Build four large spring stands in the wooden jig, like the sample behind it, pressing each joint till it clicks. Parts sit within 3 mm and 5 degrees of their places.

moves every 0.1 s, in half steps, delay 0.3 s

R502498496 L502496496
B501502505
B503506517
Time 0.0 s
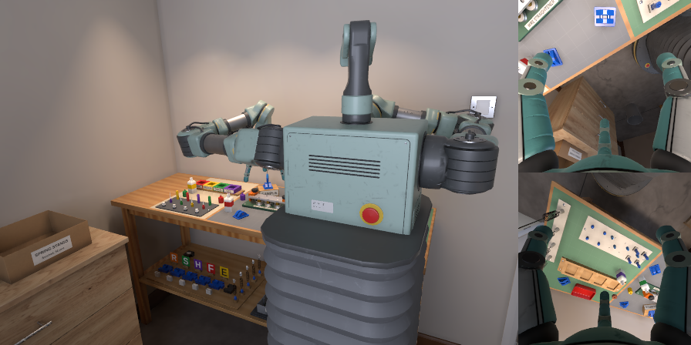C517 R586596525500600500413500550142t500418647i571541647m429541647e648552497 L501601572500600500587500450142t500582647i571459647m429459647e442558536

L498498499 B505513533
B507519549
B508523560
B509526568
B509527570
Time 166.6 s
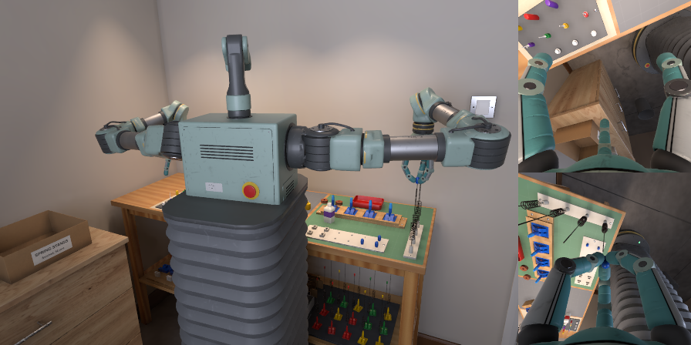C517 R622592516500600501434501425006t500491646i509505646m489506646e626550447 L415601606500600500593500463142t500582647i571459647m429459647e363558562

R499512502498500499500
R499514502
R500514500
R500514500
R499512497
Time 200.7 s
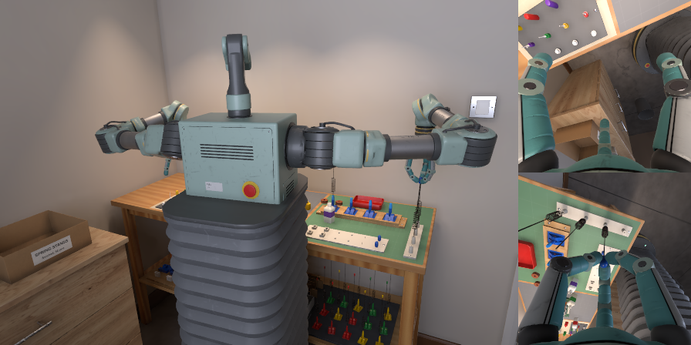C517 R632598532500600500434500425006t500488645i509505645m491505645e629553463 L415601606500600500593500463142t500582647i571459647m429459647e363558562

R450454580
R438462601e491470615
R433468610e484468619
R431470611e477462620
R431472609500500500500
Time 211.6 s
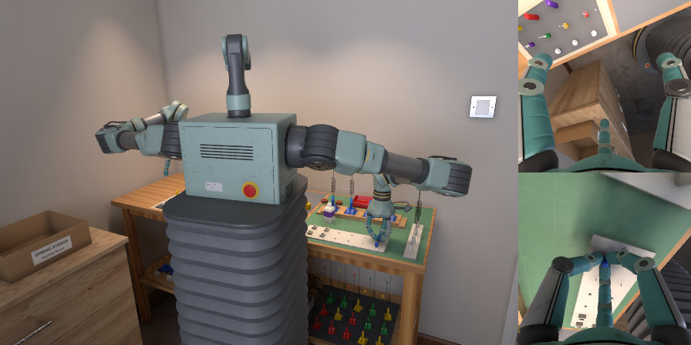C517 R603655539500600500434500425007t500489646i510505645m490506646e625579474 L415601606500600500593500463142t500582647i571459647m429459647e363558562

R499496497
R499488497
R499472497
R500446500
R503416504
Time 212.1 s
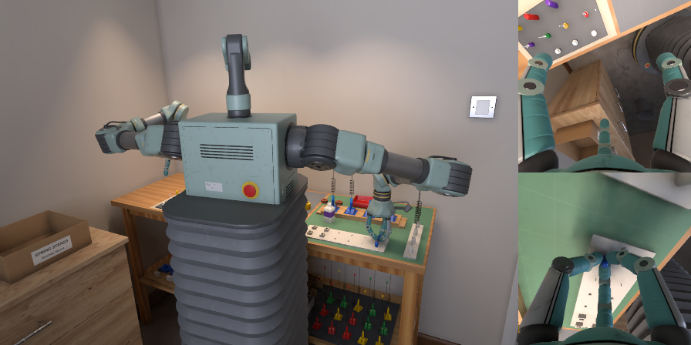C517 R603655539500600500434500425007t500489646i510505645m490506646e625579474 L415601606500600500593500463142t500582647i571459647m429459647e363558562

R512392512
R524378523
R542374534
R557374539
R568376538499500502500
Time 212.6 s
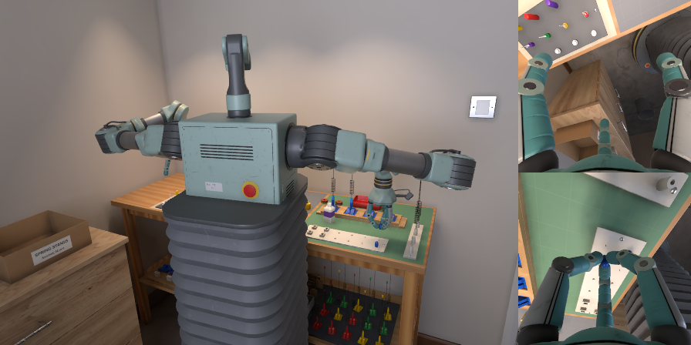C517 R604641540501600500434500425007t500489646i510505645m490506646e626574474 L415601606500600500593500463142t500582647i571459647m429459647e363558562

R576378535
R583380527
R587382518
R590384506i492495495
R594388494
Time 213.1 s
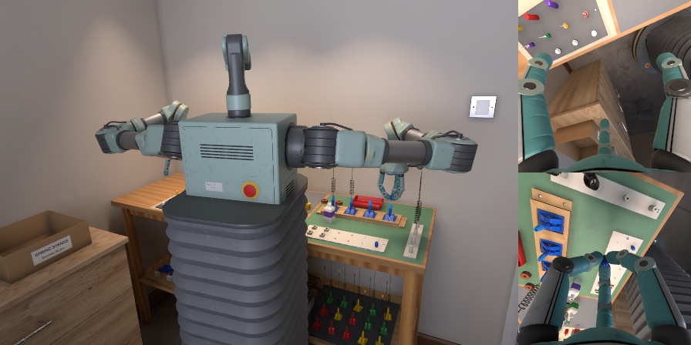C517 R615619547500600500434500425007t500489646i510505645m490506646e628563478 L415601606500600500593500463142t500582647i571459647m429459647e363558562

R587406485
R572436480
R549464482
hold
R510494494
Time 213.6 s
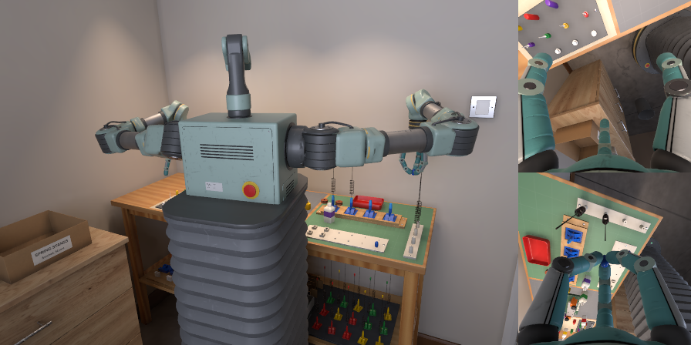C517 R634595549499600500434499425007t500489646i510505645m490506646e628551480 L415601606500600500593500463142t500582647i571459647m429459647e363558562

hold
hold
hold
R499500497t500510494i489495494m512491492
R498504499t500511494i489494494
R500508500m513491491
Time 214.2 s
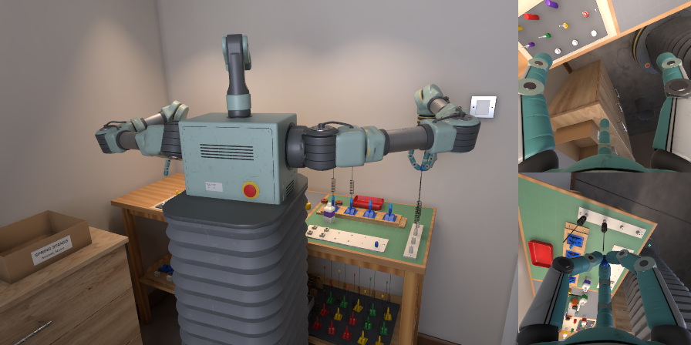C517 R639592547500600500434500425007t500489646i510505645m490506646e628548479 L415601606500600500593500463142t500582647i571459647m429459647e363558562

R500512500
R500512500
R498514499503500499500
R498514499
R498514499
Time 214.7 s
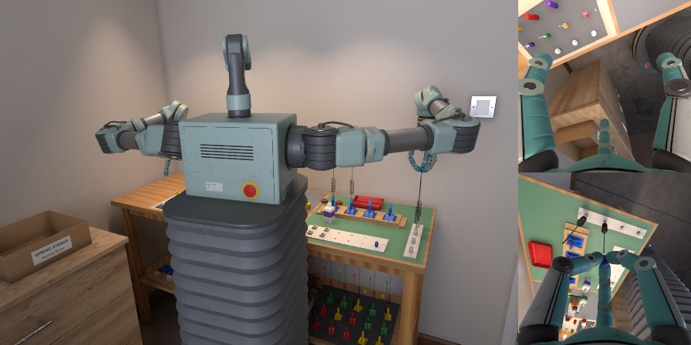C517 R639594547500600500434500425006t500489645i510505645m490506646e628549479 L415601606500600500593500463142t500582647i571459647m429459647e363558562

R498512499
R498512499
R499512497
R502512496
R503512495
